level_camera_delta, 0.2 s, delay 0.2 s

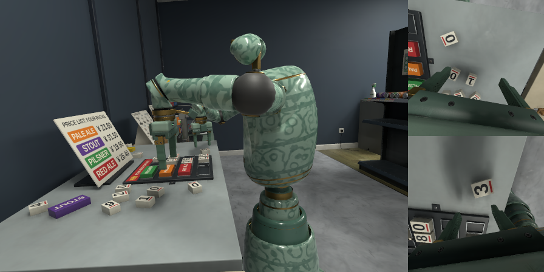R -26 272 1246, 0 100 -1, 95 1 32, 68. L -121 186 672, 0 100 1, -11 1 -99, 110. Base. Camera 1188, -1 18 98, 100 7 0

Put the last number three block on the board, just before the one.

R512515547501493500500 L500500500500500500500 B500500500
